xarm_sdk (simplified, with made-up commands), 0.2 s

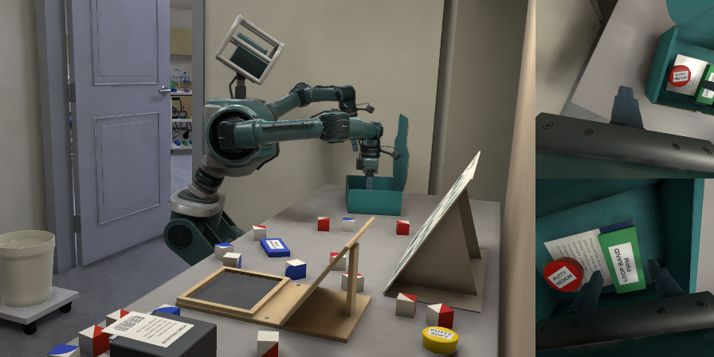R 477 -15 819, 1 0 -100, 0 -100 0, 68. L 435 240 932, 24 0 -97, 1 -100 0, 0. Base. Camera 351 -1867 1218, -12 97 -19, 99 12 3
right.set_servo_cartesian([476.9, -15.3, 818.8, 179.9, -0.6, 0.2])
right.set_gripper_position(525)
left.set_servo_cartesian([435.3, 239.5, 931.7, 179.8, -13.7, 0.9])
left.set_gripper_position(0)
base.move(0.0, 0.0, 0.0)

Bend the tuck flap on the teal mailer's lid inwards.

right.set_servo_cartesian([476.7, -17.6, 871.8, 179.9, -0.6, 0.2])
right.set_gripper_position(529)
left.set_servo_cartesian([437.9, 238.4, 942.7, 179.8, -13.7, 0.9])
base.move(-0.1, -0.2, 0.0)
